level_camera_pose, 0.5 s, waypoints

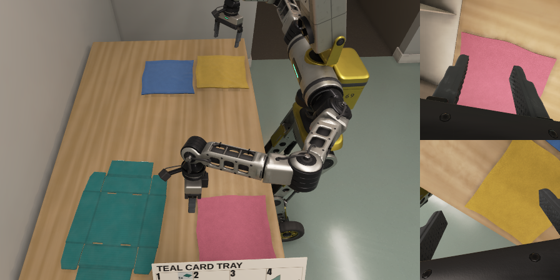R 74 846 1241, -11 99 -13, -75 0 66, 110. L -58 888 447, -7 96 -25, -6 25 97, 50. Base. Camera 1128, 0 79 61, 100 0 0
R519711560489599487425500566110 L485722362493596475494525597050 B500500500

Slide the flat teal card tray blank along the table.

L450755377444583503505500600050
